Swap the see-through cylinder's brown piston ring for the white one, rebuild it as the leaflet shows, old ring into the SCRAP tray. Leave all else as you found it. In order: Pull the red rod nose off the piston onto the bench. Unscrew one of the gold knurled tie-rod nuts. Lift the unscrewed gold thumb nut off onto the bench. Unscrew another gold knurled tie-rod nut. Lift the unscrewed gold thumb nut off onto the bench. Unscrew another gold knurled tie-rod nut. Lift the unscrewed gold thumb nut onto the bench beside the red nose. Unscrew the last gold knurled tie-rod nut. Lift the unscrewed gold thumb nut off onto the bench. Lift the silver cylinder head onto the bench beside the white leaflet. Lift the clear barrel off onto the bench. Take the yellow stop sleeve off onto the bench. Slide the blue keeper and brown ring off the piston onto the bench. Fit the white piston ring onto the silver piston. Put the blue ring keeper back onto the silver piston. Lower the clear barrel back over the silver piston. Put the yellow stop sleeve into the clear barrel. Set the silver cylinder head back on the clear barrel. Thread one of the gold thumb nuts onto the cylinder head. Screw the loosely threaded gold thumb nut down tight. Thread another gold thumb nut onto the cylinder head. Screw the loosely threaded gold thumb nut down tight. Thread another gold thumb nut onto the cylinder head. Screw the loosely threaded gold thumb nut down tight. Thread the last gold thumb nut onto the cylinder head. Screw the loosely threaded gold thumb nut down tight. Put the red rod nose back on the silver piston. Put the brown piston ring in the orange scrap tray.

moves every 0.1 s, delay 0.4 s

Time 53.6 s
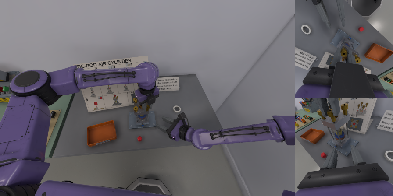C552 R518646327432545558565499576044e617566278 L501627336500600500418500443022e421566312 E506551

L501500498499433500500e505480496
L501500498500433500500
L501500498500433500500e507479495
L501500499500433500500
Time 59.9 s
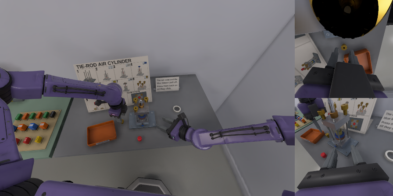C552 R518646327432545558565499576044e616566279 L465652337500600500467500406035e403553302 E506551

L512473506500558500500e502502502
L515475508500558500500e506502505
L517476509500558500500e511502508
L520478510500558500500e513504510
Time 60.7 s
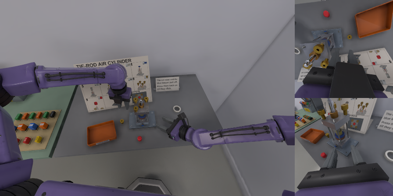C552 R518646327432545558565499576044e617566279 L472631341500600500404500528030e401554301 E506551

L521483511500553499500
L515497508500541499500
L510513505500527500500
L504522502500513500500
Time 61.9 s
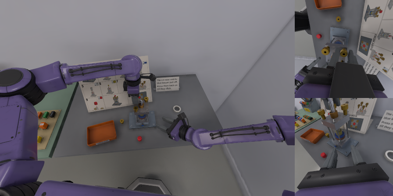C552 R518646327432545558565499576044e617566279 L486628349500600499498501600030e413562309 E506551

hold
hold
L500500499500475500500e499497499
L500500499500450500500
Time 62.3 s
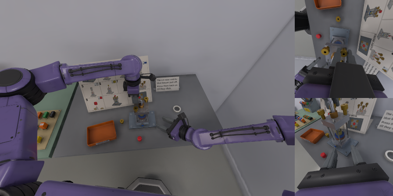C552 R518646327432545558565499576044e617566278 L486628349500600500498500600022e413562309 E506551

L500500499500434500500
L500500499500431500500e506480498
L500500499500431500500
L500500499500431500500e506481497
L500500499500431500500
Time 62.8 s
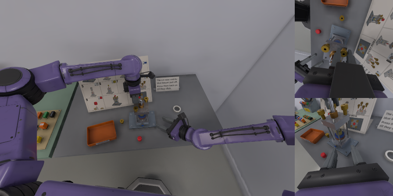C552 R518646327432545558565499576044e617566278 L486628349500600500470500595022e413560309 E506551

L500500499500431500500
L500500499500431500500e510480496
L500500499500431500500
L500500499500431500500
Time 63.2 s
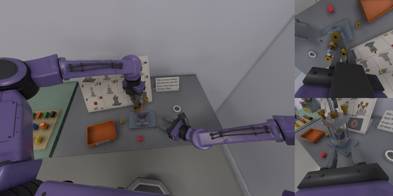C552 R518646327432545558565499576044e617566279 L486628349500600500407500536022e416553308 E506551

L500500499500431500500e514478494
L500500499500431500500
L500500499499431500500
L500500499499431500500e519479492
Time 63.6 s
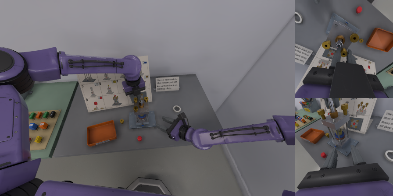C552 R518646327432545558565499576044e617566279 L486627349500600500413500450022e419545306 E506551

L500500499499431500500
L500500499499431500500
L500500499499431501500e525481490
L500500499499432501500
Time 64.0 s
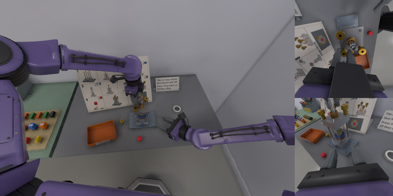C552 R518646327432545558565499576044e617566279 L486628349500600500486500401022e425536304 E506551

L500500499499432501500
L500500499500432500500
L500500499500431500500e529487488
L500500499500432501500
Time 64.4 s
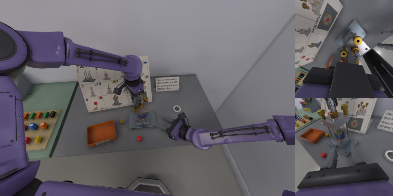C552 R518646327432545558565499576044e617566279 L486627349501600500569500428022e433528300 E506551

L500500499500432501500
L500500499500432501500
L500500499500431501500e530496488
L500500499500432501500
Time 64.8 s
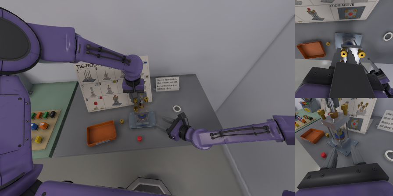C552 R518646327432545558565499576044e616566278 L486627349501600500600499509022e444523296 E506551

L500500499500436501500
L500500499500457500500
L500500499500480500500
hold
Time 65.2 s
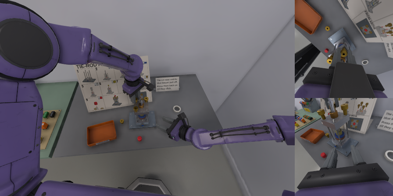C552 R518646327432545558565499576044e616566279 L486627349501600500555500583022e456520291 E506551

hold
hold
L500500499499501500510
L500500499499504500508e491500504
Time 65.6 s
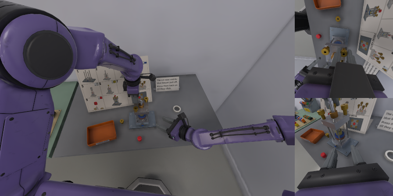C552 R518646327432545558565499576044e616566278 L486627349500600500498500600022e463520287 E506551

L500500499500525500500e480500509
L500500500500548500500
L499500500500564500500
L499500500500568500500
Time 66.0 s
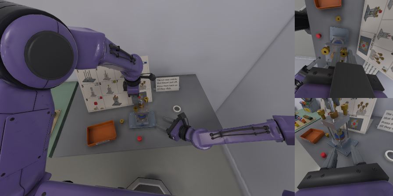C552 R518646327432545558565499576044e616566279 L486627349500600500498500600031e463520287 E506551

L500500500500569500500
L501500500500569500500
L500500500500568500500
L500500500500568500500e469513513
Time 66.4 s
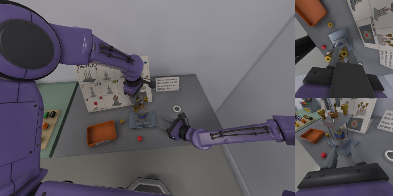C552 R518646327432545558565499576044e617566279 L486628348500600500556500583030e455520291 E506551

L500500500500568500500
L500500500500568500500
L500500500500568500500
L500500500500568500500e473520511
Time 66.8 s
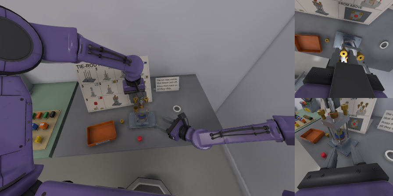C552 R518646327432545558565499576044e616566279 L486628348500600500600500507030e444523296 E506551

L500500500500568500500
L499500500500568500500
L499500500500569500500e480523509
L500500499500569500500
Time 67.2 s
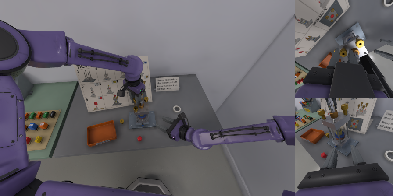C552 R518646327432545558565499576044e617566279 L486628348500600500568500427030e434529300 E506551

L500500500500568500500
L500500500500568500500e486523507
L500500500500568500500
L500501500500568500500
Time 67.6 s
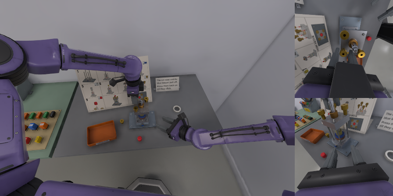C552 R518646327432545558565499576044e617566279 L486627348500600500485500401030e425537304 E506551

L500500500500568500500e490522505
L500500500500569500500
L500500500500569500500
L500501499500568499500e493521503
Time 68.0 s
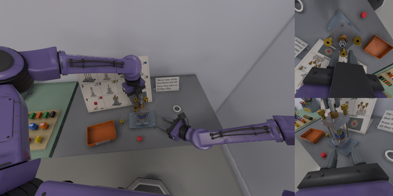C552 R518646327432545558565499576044e617566279 L486627349500600500413500450030e419545307 E506551

L500500499500568499500
L500500500500568500500e493526503
L500500500500569500500
L500501500500564500500e496522502
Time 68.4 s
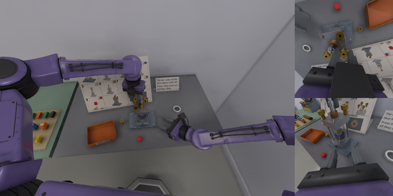C552 R518646327432545558565499576044e617566279 L486628349500600500407500537030e416553308 E506551

L500500500500544500500
L500500500500520500470
hold
hold
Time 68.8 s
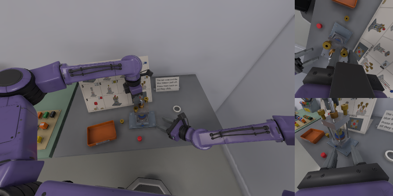C552 R518646327432545558565499576044e617566279 L486628348500600500470500596030e413562309 E506551

hold
L501500499500496500500
L501500499500475500500
L501500499500452500500e502488499
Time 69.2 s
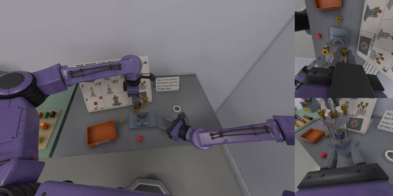C552 R518646327432545558565499576044e617566278 L486627349500600500498500600022e413565309 E506551

L501500499500436500500
L500500499500432500500e503483498
L500500499500431500500
L500500499500431500500e505482498
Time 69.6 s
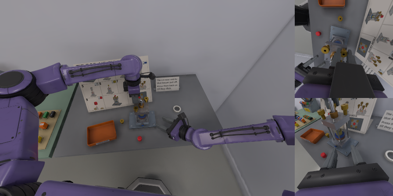C552 R518646327432545558565499576044e617566278 L486627349500600500479500598022e413564309 E506551

L500500499500431500500
L500500499500432500500
L500500499500432500500e508479496
L500500499500431500500
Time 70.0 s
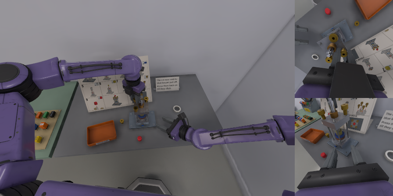C552 R518646327432545558565499576044e617566279 L486627349500600500411500546022e414557309 E506551

L500500499500431500500e510481496
L500500499500431500500
L500500499500432500500
L500500499500432500500e515479494
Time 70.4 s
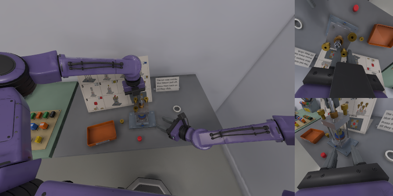C552 R518646327432545558565499576044e616566279 L486628349500600500409500460022e417549307 E506551

L500500499499432500500
L500500499499431500500
L500500499499431500500e520479491
L500500498499431501500
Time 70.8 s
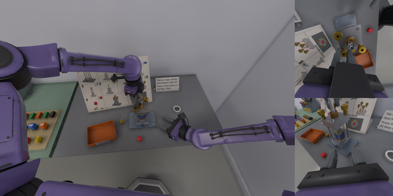C552 R518646327432545558565499576044e617566279 L487628349500600500475500403022e421541305 E506551

L500500498499432501500e523481490
L500500498499432501500
L500500498500432500500
L500500498500431500500e528484488
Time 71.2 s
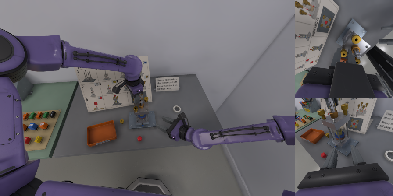C552 R518646327432545558565499576044e617566279 L486627349501600500560500420022e428533303 E506551

L500500498500431501500
L500500498499431500500
L500500498499432500500
L500500498500432501500e530492488
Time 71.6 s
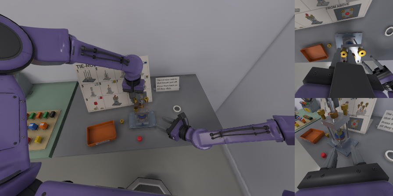C552 R518646327432545558565499576044e617566278 L486627349500600500600500497022e438526298 E506551

L500500498500432501500
L500500498500436501500
L501500499500456500500
hold
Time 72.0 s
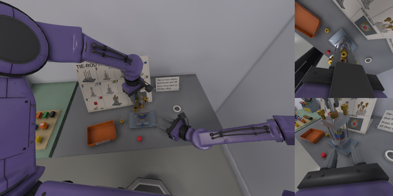C552 R518646327432545558565499576044e617566278 L486627349501600500564500576022e449521293 E506551

hold
hold
hold
L501500499499500500510
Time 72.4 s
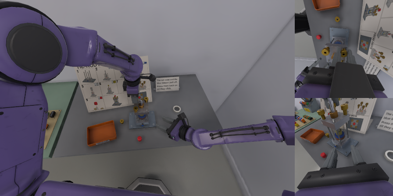C552 R518646327432545558565499576044e616566279 L486627349500600500499500600022e458520289 E506551

L501500499499504501508
L501500499500525501500
L501500499500549500500
L501500499499565499500e469504513
L501500498499569499500
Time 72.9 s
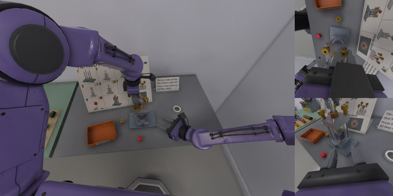C552 R518646327432545558565499576044e617566279 L486627349500600500497500600022e459520289 E506551

L500499499499570499500e465509514
L500500500500569500500
L500500501500569500500e468513514
L500500500500568500500
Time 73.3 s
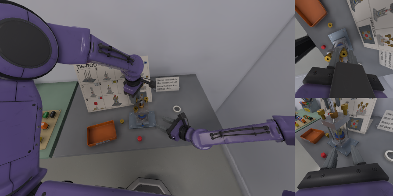C552 R518646327432545558565499576044e617566279 L486628348500600500556500583030e454520292 E506551

L500500500500568499500
L500500500500568499500e472519511
L500500500500568500500
L500500500500568500500e475522511
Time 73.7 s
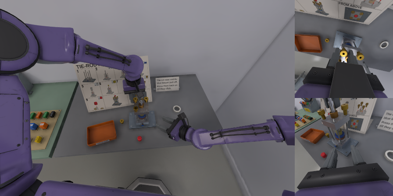C552 R518646327432545558565499576044e617566279 L486627348500600500600500507030e442524297 E506551

L500500500500568500500
L499500500500568500500
L499500500500569500500e482523508
L500500499500569500500
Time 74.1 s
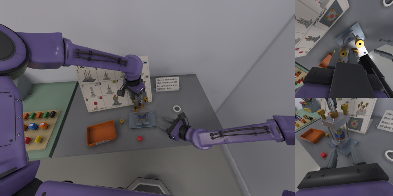C552 R518646327432545558565499576044e617566279 L487627349500600500568500427030e431530301 E506551

L500501499500568500500
L500500500500568500500e487523506
L500500500500568500500
L500500500500568499500
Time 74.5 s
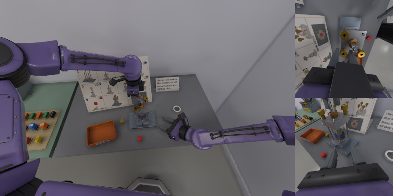C552 R518646327432545558565499576044e617566279 L486627349500600499484499401030e423539305 E506551

L500500500500568499500e490522504
L500500500500569500500
L500500500500569500500
L500500500500568500500e494521503
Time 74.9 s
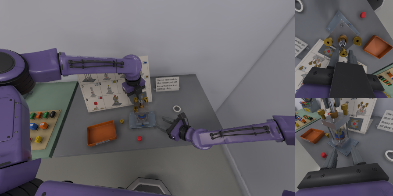C552 R518646327432545558565499576044e617566279 L486627349500600500413499450030e418547307 E506551

L500500500500568499500
L500501500500568499500
L500501500500569499500e497518502
L500500499500565500500
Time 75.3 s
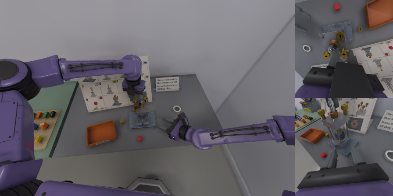C552 R518646327432545558565499576044e617566279 L486627349500600500407500537030e415555308 E506551

L500500500500544500500
L501500500500520500470
hold
hold
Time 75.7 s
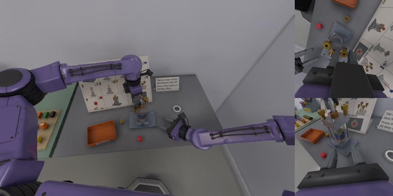C552 R518646327432545558565499576044e617566279 L486627349500600500471500596030e413562309 E506551

hold
L501499499500495500500
L501499499500475500500e501497500
L501499499500452500500
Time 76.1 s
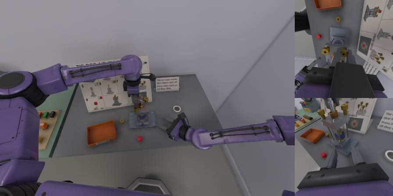C552 R518646327432545558565499576044e617566278 L486627349500600500498500600022e413565309 E506551

L501499499500436500500
L501499499500432500500e504480498
L501499499500431500500
L500499499500431500500e504484498
